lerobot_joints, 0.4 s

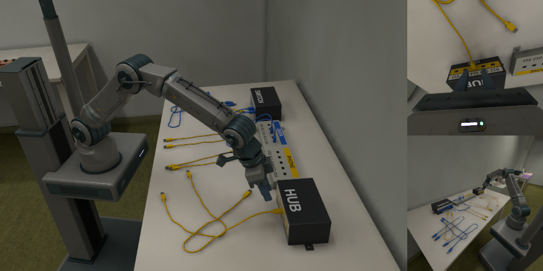R joints 20 43 -1 72 12 49 -32, 716 -204 112, 33 4 -94, -9 100 1, 30. Torso joints 408. Base. Camera 755 -984 816, -22 81 -54, 97 21 -8
{"j1.pos": 19.5, "j2.pos": 42.6, "j3.pos": -0.9, "j4.pos": 71.6, "j5.pos": 12.1, "j6.pos": 48.7, "j7.pos": -31.7, "grip.pos": 27, "t1.pos": 407.7, "forward.pos": 0.0, "left.pos": 0.0, "turn_left.pos": 0.0}

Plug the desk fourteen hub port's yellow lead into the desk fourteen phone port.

{"j1.pos": 9.3, "j2.pos": 46.5, "j3.pos": -12.1, "j4.pos": 62.0, "j5.pos": 9.5, "j6.pos": 66.9, "j7.pos": 0.4, "grip.pos": 27, "t1.pos": 407.6, "forward.pos": 0.0, "left.pos": 0.0, "turn_left.pos": 0.0}
